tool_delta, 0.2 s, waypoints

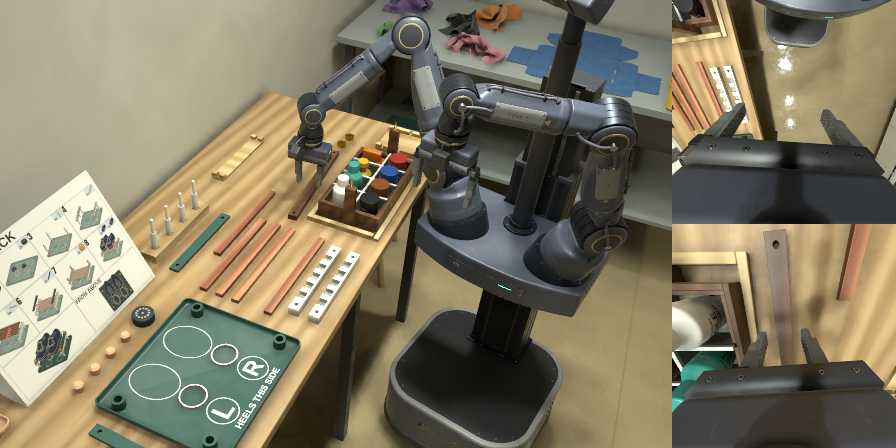R -19 1123 1579, 0 100 0, -94 0 33, 48. L 265 854 1180, 0 100 0, 81 0 -58, 110. Base. Camera 1175, 3 63 78, 100 -5 0

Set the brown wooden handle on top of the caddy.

R462499517500500500500 L500500500500500500500 B500500500
